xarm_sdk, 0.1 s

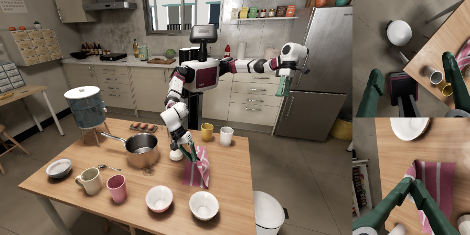R 615 -438 155, 45 28 -85, -74 -42 -53, 0. L 617 95 341, 23 -24 -94, 22 -93 29, 100. Camera 1087 -750 687, -77 39 -50, 47 88 -3
right.set_servo_cartesian([615.0, -437.8, 154.5, -148.0, 0.9, -59.6])
right.set_gripper_position(0)
left.set_servo_cartesian([617.0, 95.3, 341.4, 163.1, -9.3, 16.2])
left.set_gripper_position(850)

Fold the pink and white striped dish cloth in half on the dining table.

right.set_servo_cartesian([641.2, -407.4, 167.0, -146.0, 0.2, -60.6])
left.set_servo_cartesian([617.2, 95.4, 341.3, 163.1, -9.3, 16.2])
